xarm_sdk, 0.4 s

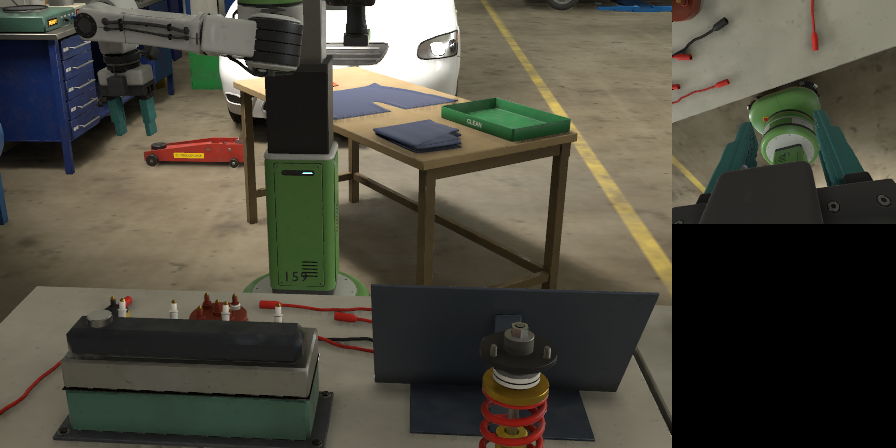R 590 -234 1168, -6 7 -100, -18 -98 -6, 55. Base. Camera 2138 318 1578, -93 -9 -36, -9 100 -1
arm.set_servo_cartesian([590.0, -233.9, 1167.8, -176.6, 4.0, -9.9])
arm.set_gripper_position(502)
base.move(0.0, 0.0, 0.0)

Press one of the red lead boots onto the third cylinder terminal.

arm.set_servo_cartesian([612.4, -139.6, 1122.5, -173.4, 9.0, -19.6])
arm.set_gripper_position(312)
